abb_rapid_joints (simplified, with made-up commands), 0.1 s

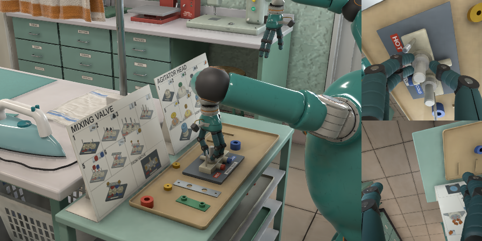R joints -38 147 70 78 127 -99 -57, 453 -273 323, 0 0 -100, 0 100 0, 126, tips 0 -75 146, 12 74 147, -12 74 147. L joints 112 69 -104 112 -74 71 47, 416 214 68, -7 2 -100, 97 -22 -7, 24, tips 0 21 146, 12 -20 147, -12 -20 146. Torso joints 471. Base. Camera -342 1385 798, 55 -73 -40, -80 -61 0
T_ROB_R: MoveAbsJ [-38.2,146.7,70.2,77.7,127.0,-98.8,-57.1], v10, fine, tool0;
T_ROB_R: g_MoveTo 126.1;
T_ROB_R: Set_thumb [0.0,-74.9,145.6];
T_ROB_R: Set_index [11.5,73.6,146.7];
T_ROB_R: Set_middle [-11.5,73.6,146.7];
T_ROB_L: MoveAbsJ [111.7,69.2,-104.0,112.5,-74.1,70.5,46.5], v10, fine, tool0;
T_ROB_L: g_MoveTo 23.7;
T_ROB_L: Set_thumb [0.0,20.8,145.5];
T_ROB_L: Set_index [11.5,-19.9,146.6];
T_ROB_L: Set_middle [-11.5,-20.0,146.3];
Set_torso [471.1];
Set_base [0.0,0.0,0.0];

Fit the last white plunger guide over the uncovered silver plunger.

T_ROB_R: MoveAbsJ [-38.2,146.6,70.2,77.7,127.0,-98.8,-57.1], v10, fine, tool0;
T_ROB_L: MoveAbsJ [113.3,69.9,-102.8,112.4,-72.3,72.6,46.1], v80, fine, tool0;
T_ROB_L: g_MoveTo 32.1;
T_ROB_L: Set_thumb [0.0,26.3,145.5];
T_ROB_L: Set_index [11.5,-25.9,146.5];
T_ROB_L: Set_middle [-11.5,-26.5,146.2];
Set_base [-0.1,0.0,0.0];
